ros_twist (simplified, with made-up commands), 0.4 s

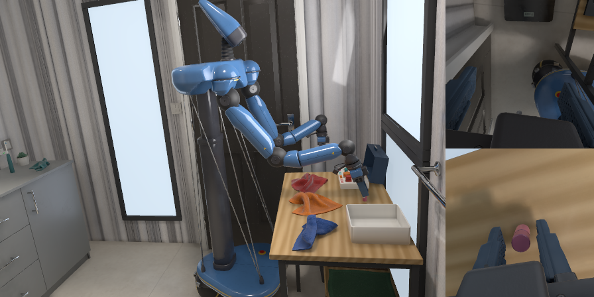R 687 -195 45, 34 0 -94, 0 -100 0, 37. L 458 449 36, 0 0 -100, 0 -100 0, 94. Base. Camera 625 -1838 712, -34 91 -25, 94 32 -11

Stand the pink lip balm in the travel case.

right_twist: {linear: {x: 0.000, y: -0.001, z: 0.000}, angular: {x: 0.00, y: 0.00, z: 0.00}}
right_gripper: {position: 0.031}
left_twist: {linear: {x: 0.000, y: 0.000, z: 0.000}, angular: {x: 0.00, y: 0.00, z: 0.00}}
left_gripper: {position: 0.094}
cmd_vel: {linear: {x: 0.000, y: 0.000}, angular: {z: 0.000}}
